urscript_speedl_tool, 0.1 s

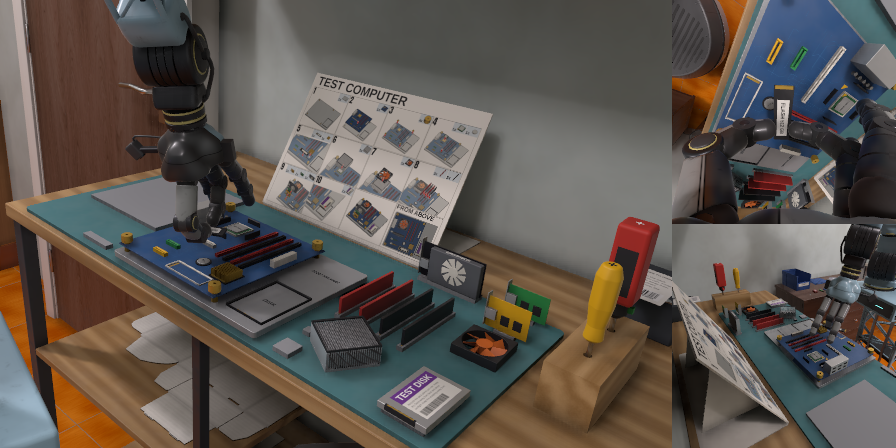R -168 423 948, 16 98 14, 20 -17 96, 14, tips 0 -22 158, 30 101 173, 0 15 160, -30 101 173. Base. Camera 514, 3 39 92, 100 -8 0

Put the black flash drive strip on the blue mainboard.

speedl(in_tool([-0.034, -0.131, -0.018, 0.07, -0.23, 1.01]), a=5)
rq_move(255)
set_thumb([0.000, 0.000, 0.000])
set_index([0.000, 0.000, 0.000])
set_middle([0.000, 0.000, 0.000])
set_ring([0.000, 0.000, 0.000])
set_base([0.000, 0.000, 0.00])
